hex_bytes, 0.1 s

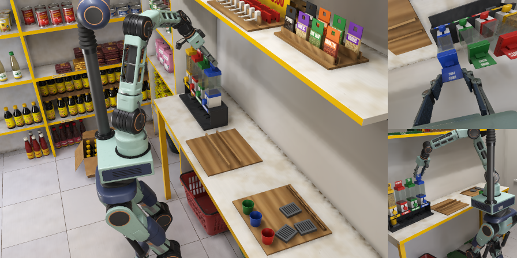R 60 853 1890, 55 81 20, -34 -1 94, 57. Base. Camera 1226, -2 56 83, 100 3 0

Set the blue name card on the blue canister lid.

80B80080E8008008009D2800800800
